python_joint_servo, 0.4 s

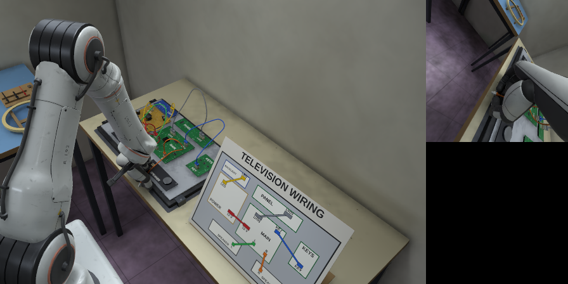R joints -37 37 123 -59 -22 12, 437 354 5, 26 -12 -96, -5 99 -13, 6, tips 24 47 155, 25 87 157, 9 62 105, -14 57 94, -31 56 85. Torso joints 585. Base. Camera 87 -459 967, 46 58 -67, 78 -62 0
arm.servo_j([-0.644, 0.653, 2.147, -1.037, -0.382, 0.205])
arm.gripper.move(0.006)
arm.move_thumb(0.024, 0.047, 0.155)
arm.move_index(0.025, 0.087, 0.157)
arm.move_middle(0.009, 0.062, 0.105)
arm.move_ring(-0.014, 0.057, 0.094)
arm.move_little(-0.031, 0.056, 0.085)
torso.move(0.585)
base.move(0.000, 0.000, 0.000)

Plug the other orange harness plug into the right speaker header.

arm.servo_j([-0.647, 0.654, 2.149, -1.026, -0.381, 0.197])
arm.gripper.move(0.000)
arm.move_thumb(0.024, 0.052, 0.155)
arm.move_index(0.025, 0.081, 0.157)
arm.move_middle(0.009, 0.062, 0.106)
arm.move_little(-0.030, 0.056, 0.085)
